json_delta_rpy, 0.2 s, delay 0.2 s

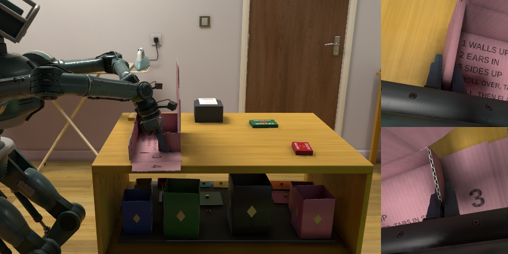R 633 -122 17, 37 2 -93, 5 -100 0, 3. L 579 106 27, 54 10 -84, 15 -99 -2, 10. Base. Camera 830 -1386 483, -8 95 -29, 100 9 0

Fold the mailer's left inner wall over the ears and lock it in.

{"right": {"grip": 0.00}, "left": {"position": {"x": -0.5, "y": 1.1, "z": -0.4}, "rotation": {"roll": 1.2, "pitch": 0.4, "yaw": 0.4}, "grip": 0.22}}
